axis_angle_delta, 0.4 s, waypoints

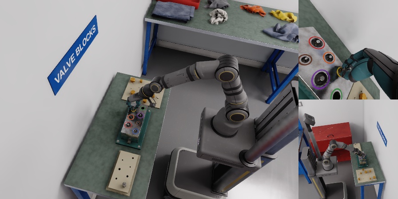R 556 50 106, 0 0 -100, 99 15 0, 7, tips 13 29 104, 21 49 105, 6 49 106. Base. Camera 391 687 1018, 8 -62 -78, -97 -24 9

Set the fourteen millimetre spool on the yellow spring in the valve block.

position: 0.0 0.0 -0.3; gripper: 1.0; thumb: 0.0 -0.2 0.0; index: 0.0 0.1 0.0; middle: 0.0 0.2 0.0
base: 0.0 0.0 0.0
